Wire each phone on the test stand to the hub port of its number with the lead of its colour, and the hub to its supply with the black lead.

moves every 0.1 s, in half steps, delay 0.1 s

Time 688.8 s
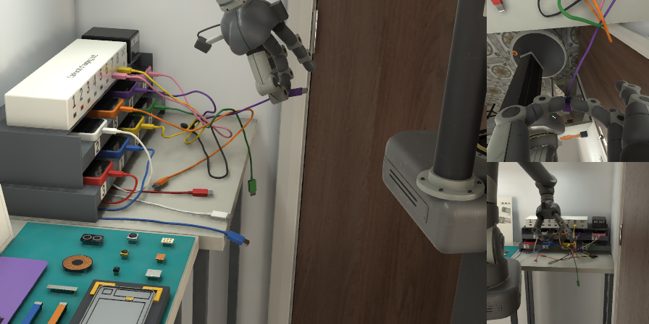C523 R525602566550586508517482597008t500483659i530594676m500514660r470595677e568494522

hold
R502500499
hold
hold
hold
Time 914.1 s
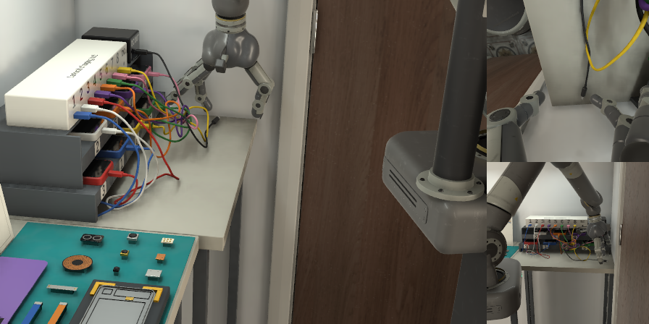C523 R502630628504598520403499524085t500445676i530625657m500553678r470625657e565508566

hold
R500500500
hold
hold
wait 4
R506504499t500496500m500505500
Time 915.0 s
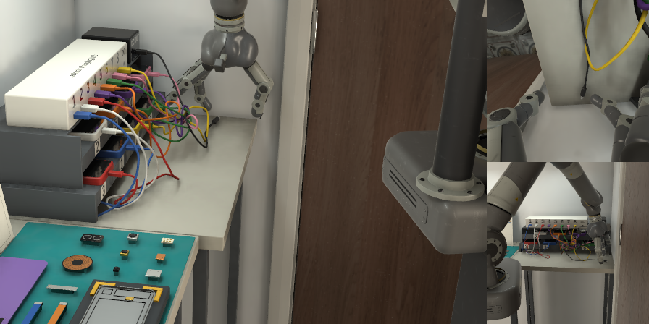C523 R501630628505598520403500524086t500444676i530625657m500553678r470625657e565508566

R510510496
R506516499m500504500
R500520500
R498522501
R500518500
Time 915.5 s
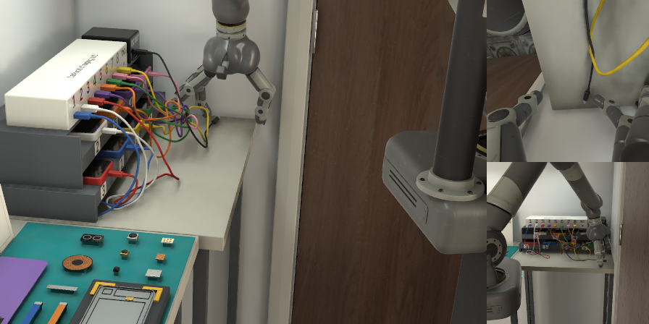C523 R502635628505598520403500524094t500441676i530625657m500557678r470625657e564509567

R500512500
R500510500
hold
hold
Rt500505500m500495500
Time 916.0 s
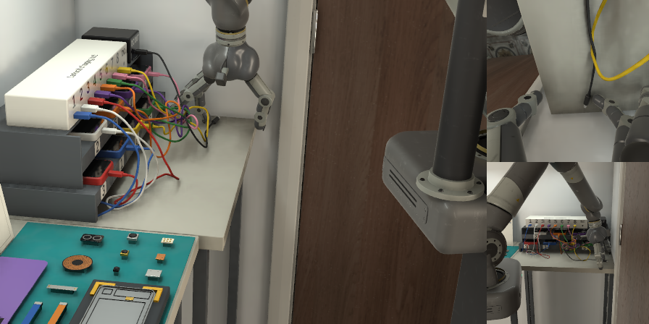C523 R502637628505598520403500524094t500441676i530625657m500557678r470625657e563510567

R502502499t500512497m500487498
hold
Rt500502500m500496500
Rt500512499i500495504m500484498r500496503
Rt500517498i500493506m500476496r500493506
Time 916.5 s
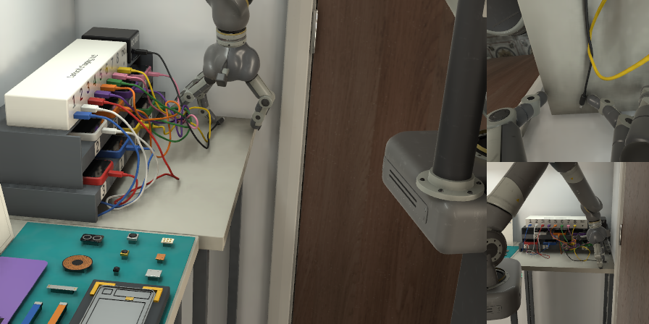C523 R503637627505598520403500524072t500450674i530624658m500546676r470624658e563510567

Rt500516497i500493506m500480496r500493506
Rt500508498i500492506m500492498r500492506
Rt500491499i500506495m500516501r500505495
R502498499
hold
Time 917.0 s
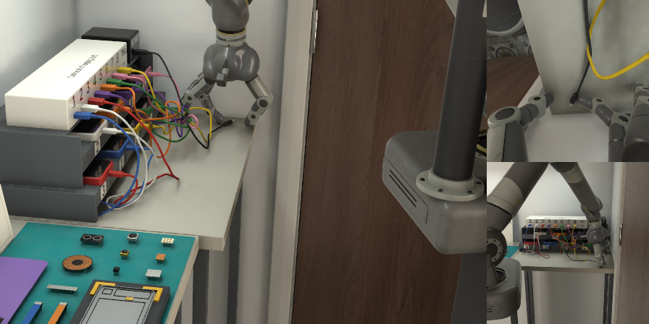C523 R503637627505598520403500524057t500458672i530622659m500538674r470621660e563510567

R502500499r500504497
hold
hold
hold
hold
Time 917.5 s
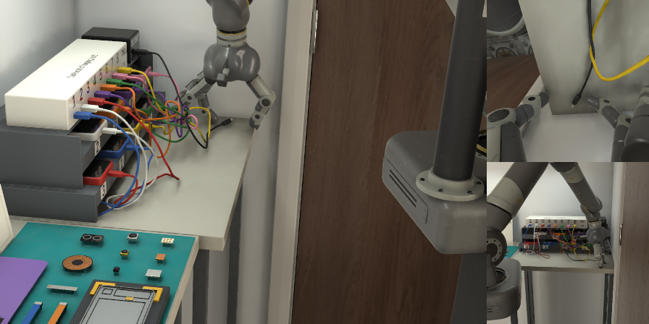C523 R503637627505598520403500524067t500454672i530625657m500544674r470625657e564510567

hold
hold
hold
hold
hold
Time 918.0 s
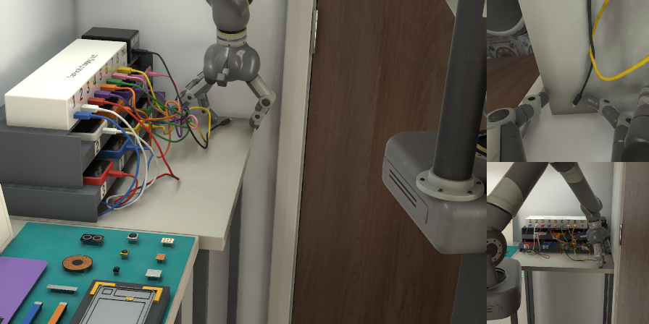C523 R503637627505598520403500524067t500454672i530625657m500544674r470625657e564510567

hold
hold
hold
hold
R502504499t500502497m500498496
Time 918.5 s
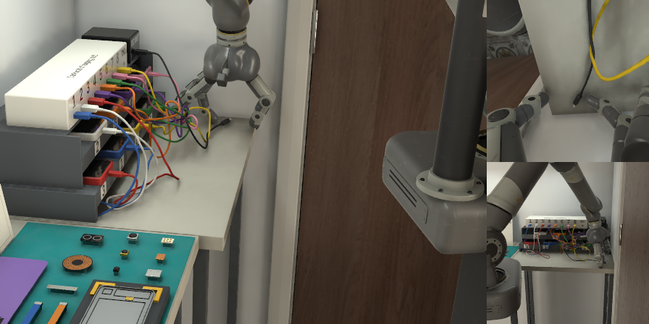C523 R503637627505598520403500524067t500454672i530625657m500544674r470625657e564510567

R502508499500502500500t500507492m500489486
R499510498500504500500t500512487m500488487
R499510498500504500500t500511489m500490491
R499510498500504500500m500491497
R502510499500504500500t500504497m500504501
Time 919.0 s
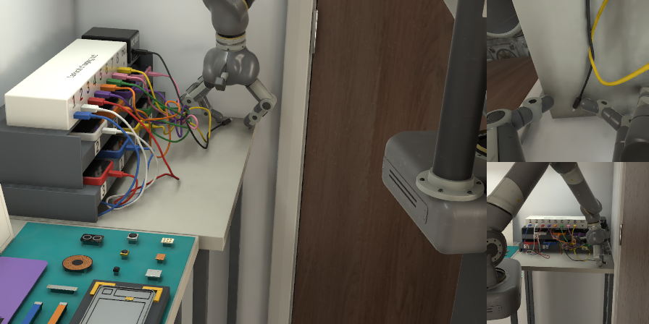C523 R503640627506598520404500527040t500467659i530625657m500530661r470625657e562511568

R500508500500504500500t500502499m500506501
R499504498500504500500t500503501
R501502497501504502500t500505501
R501502497501504502500t500506501
R501500497501504502500t500504500
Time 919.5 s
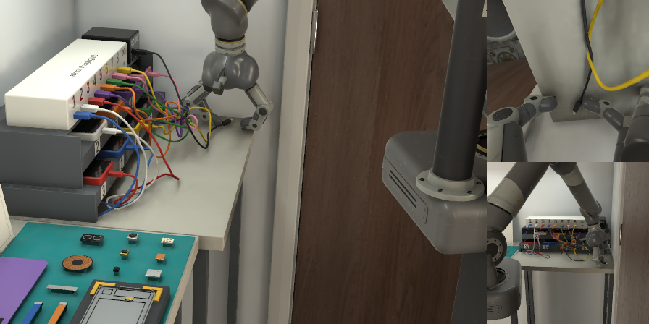C523 R503641626506598520405499531040t500472658i530625657m500536662r470625657e561512567

hold
R499500498502502503500t500501500
R500500500502504503500
R502500499501504502500t500496500m500499500
R501500497501502502500t500500499i500498501m500493498r500497502
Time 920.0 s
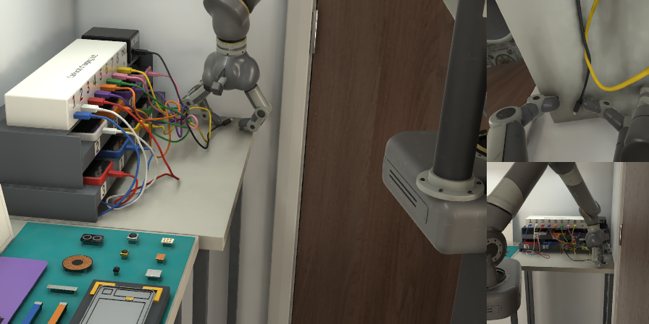C523 R503641626504598521406497534039t500474658i530625657m500536662r470625657e562511567

Rt500499500i500500499m500497498r500499500
R500500500499500503500t500502500i500501499m500490499r500501500
Rm500489500
R501500502501500502500i500501500m500494500
Rt500502500m500495500
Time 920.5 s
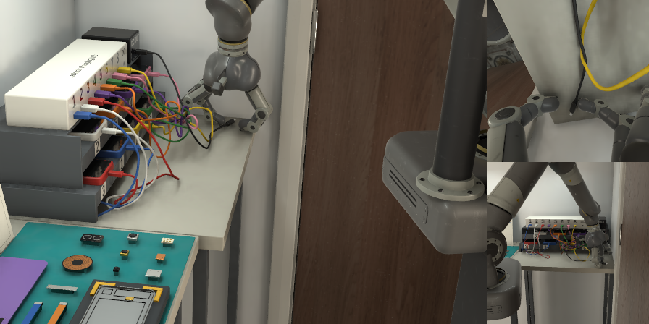C523 R503641626502598521406495534027t500474658i530626656m500524660r470625657e562510566

Rm500497500
Rt500500499i500499501m500495498r500499501
Rt500505497i500496504m500487494r500494505
Rt500510495i500492507m500482491r500493506
Rt500508497i500491507m500488495r500492506
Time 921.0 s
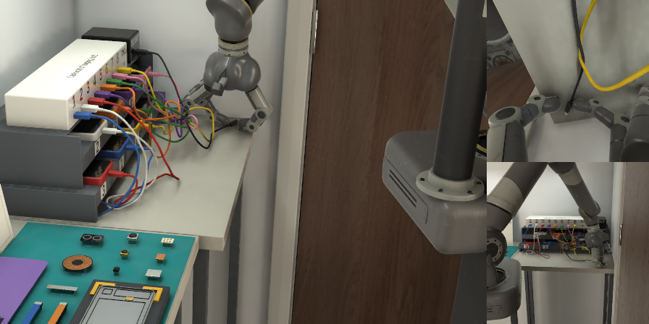C523 R502641626502598521406495534011t500478656i530622660m500512655r470621660e562510566

Rt500498502i500503497m500509504r500504497
Rm500514507
Rt500495503m500514506
Rt500498501m500505502
hold
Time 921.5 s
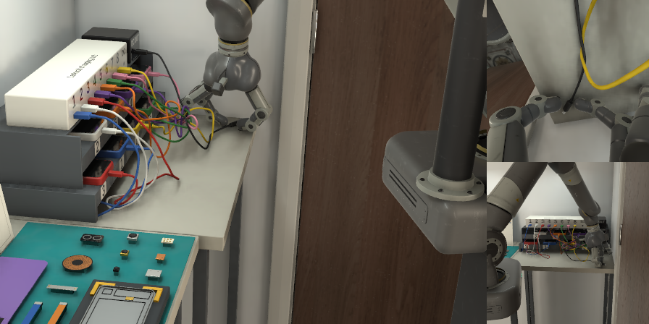C523 R503641626502598521406495534023t500477658i530624657m500523661r470625657e562510566

hold
Rm500499499
hold
Rt500502501m500499500
R499500498500502500500t500505500m500495500
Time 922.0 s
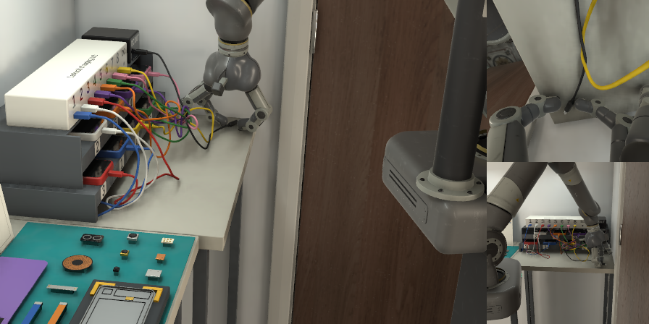C523 R502641626502598521406495534021t500477658i530624657m500522660r470625657e562510566

R495500496500504500500
R495502496500504500500t500504500m500495500
Rt500503500m500495500
Rt500503500m500495500
Rt500503500m500495500
